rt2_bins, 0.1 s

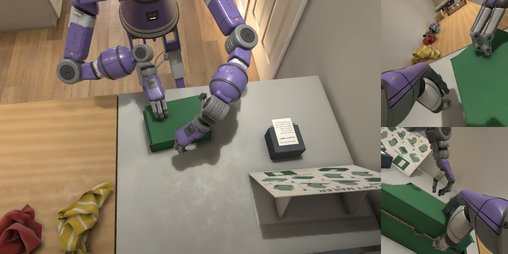R 421 -46 104, 28 7 -96, 96 -1 28, 64, tips 15 8 125, 21 85 125, 4 88 125, -13 86 121. L 585 5 89, 0 0 -100, -21 98 0, 12, tips 15 -33 124, 21 -60 125, 4 -61 125, -12 -61 122. Base. Camera 991 -73 1030, -44 11 -89, 25 97 -1

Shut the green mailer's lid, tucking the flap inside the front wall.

0 127 128 126 128 140 129 83 128 128 128 128 129 128 128 128 128 128 128 128 125 143 136 128 128 128 222 128 128 128 128 128 128 128 128 128 128 128 128 128 128 128
